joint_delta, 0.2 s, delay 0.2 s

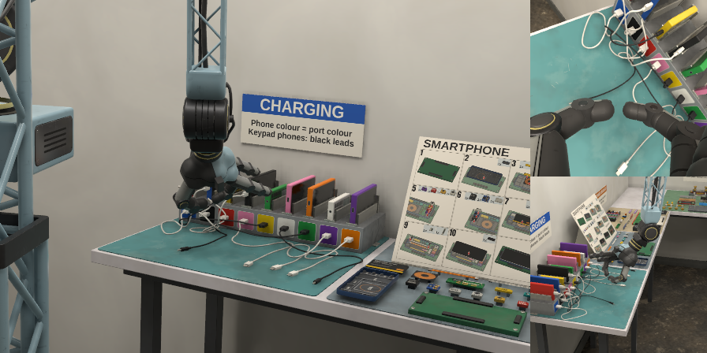R joints 40 47 4 129 -44 -35 63, 622 -257 109, 65 7 -76, 45 -84 31, 10, tips 0 -18 158, 30 125 157, 0 15 160, -30 124 158. Torso joints 645. Camera -938 -542 495, 97 10 -20, 12 -99 5

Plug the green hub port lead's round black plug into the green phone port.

R431467521480715715665501t500500500i500500500m500500500r500501499
